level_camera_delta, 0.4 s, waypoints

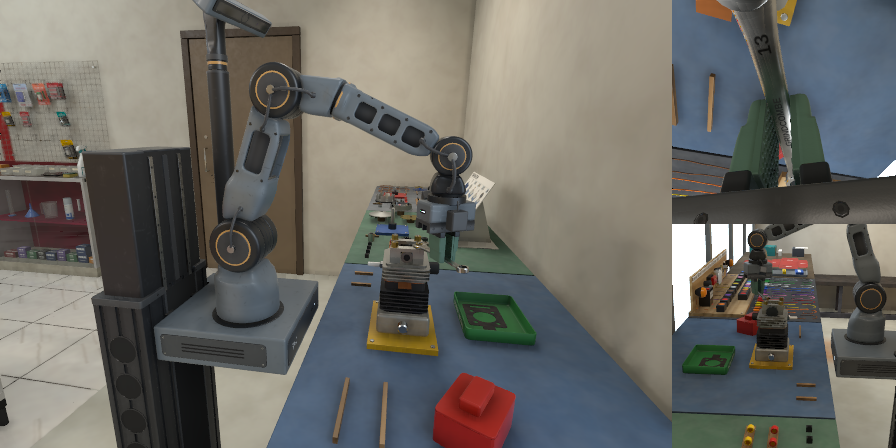R 208 230 676, 0 100 -1, 96 0 28, 13. Base. Camera 456, 0 25 97, 100 -1 0

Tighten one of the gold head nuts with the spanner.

R479500497500529501488 B500500500
